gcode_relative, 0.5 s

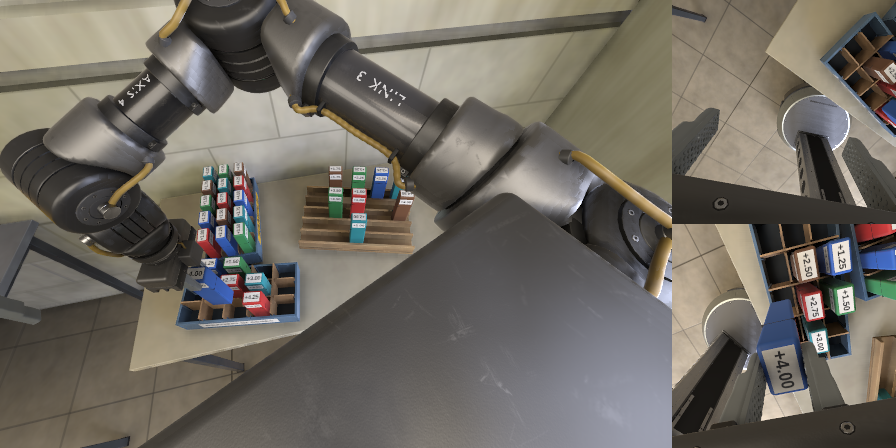R 417 78 1139, 0 -1 -100, 86 -51 1, 32. L 430 331 1237, 0 0 -100, 0 -100 0, 110. Base. Head -35 57. Camera 107 -38 1619, 44 -31 -84, -57 -82 0

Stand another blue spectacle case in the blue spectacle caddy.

T1 G91 G1 X0.4 Y-0.3 Z-111.4 A0.0 B0.0 C0.0 S25.7
